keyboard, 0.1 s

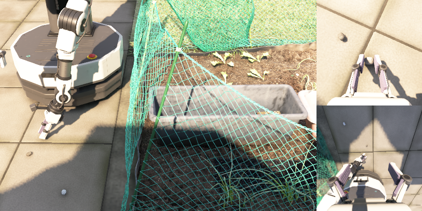R -573 614 1077, 0 100 0, -100 0 1, 96. L -511 1051 1246, -50 84 -19, -37 -1 93, 27. Camera 1081, 0 58 81, 100 -1 0

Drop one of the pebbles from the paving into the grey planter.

L> d15 r13 s2 i1 q1 l1 x26
